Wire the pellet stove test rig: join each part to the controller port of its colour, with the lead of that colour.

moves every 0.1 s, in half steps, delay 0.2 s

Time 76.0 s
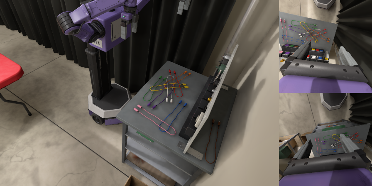C546 R499622478500600500552500585094e426599452 L581601529500600500553500585094e535586586

hold
B500500498
B500500492
B501500483
B502500474
R497500498 L498500496 B502500466
B502500458
B503500450
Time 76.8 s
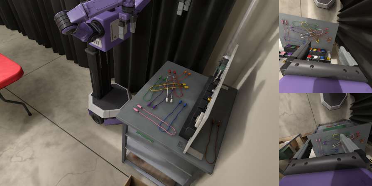C546 R496622477500600500556500583094e422599453 L580601524500600500556500583094e536586582

B503500442
L498500499 B503500436
R498500499 B504500430
B504500426
L498498499 B504500421
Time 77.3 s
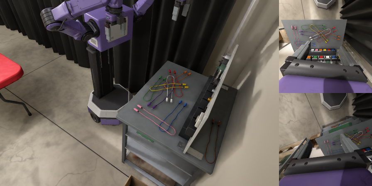C546 R476622468500600500571500570094e396599462 L568601497500600500572500570094e537586562

B504500417
L497498500 B505500413
B505500411
B505500410
R499500502 B505500410
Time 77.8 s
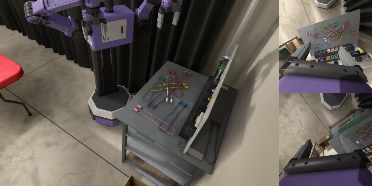C546 R451622464500600500587500550094e374599476 L547601469500600500587500550094e533587541

B505500410
B505500411
B505500413
B505500416
B505500420
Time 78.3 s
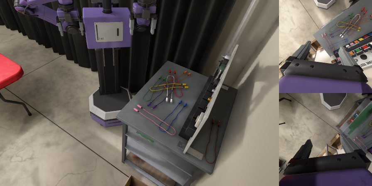C546 R419622468500600500598500521094e350600503 L512601443500600500598500521094e521587515

B504500425
B504500430
B504500436
B503500443
R501500498 L503500500 B503500450
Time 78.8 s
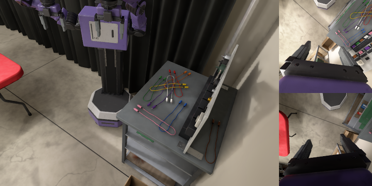C546 R393622479500600500600500493094e336600532 L476601430500600500600500493094e505587497

B502500458
R503498500 B502500467
L503500500 B501500475
B501500484
R504500498 L506500499 B501500492
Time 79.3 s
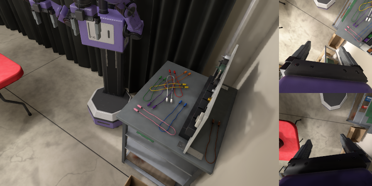C546 R379622489500600500597500477094e332600551 L452601427500600500597500477094e492587489

B503500498
B509500499
B516500499
B524500497
B532500496
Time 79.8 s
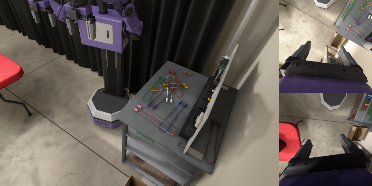C546 R377622491500600500597500474094e331599553 L449600426500600500596500474094e490586486

B539500494
B546500493
B552499492
B558499492
B562499493
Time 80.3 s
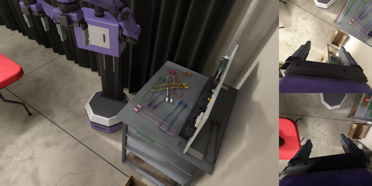C546 R372622475500600500596500473094e327599538 L443601410500600500596500473094e485586470

B567500495
B571500493
B574499492
B576499490
L497500500 B577499492
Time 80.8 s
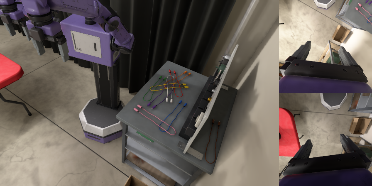C546 R361622446500600500596500471094e317599510 L430601379500600500595500470094e474586438

B578500493
B578499492
B578499492
B576499492
B573500494
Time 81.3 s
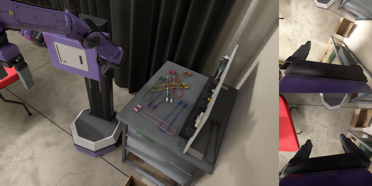C546 R347622412500600500595500468094e305599477 L414601343500600500595500467094e459586401

B570500493
B567500492
B562499492
B557500493
B551500495
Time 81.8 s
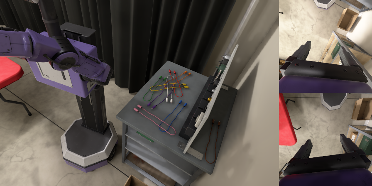C546 R333622380500600500594500465094e293599446 L398601309500600500594500465094e445586365

B545500496
B537500495
B530500496
B523500497
B516500498
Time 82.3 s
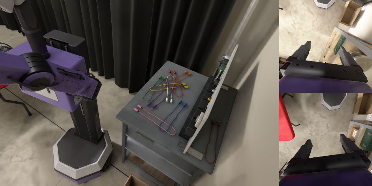C546 R322622356500600500593500463094e283599423 L385601284500600500593500463094e433586339

B508500500
B502500502
B500500506
B500500512
B500500519
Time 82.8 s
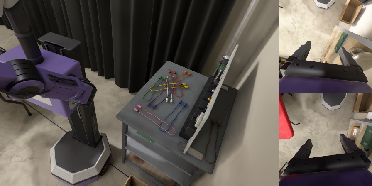C546 R319622352500600500593500463094e281599420 L382601279500600500593500462094e431586335

B500500524
L502502497 B501500529
B501500534
B501500539
R501500498 B500500544
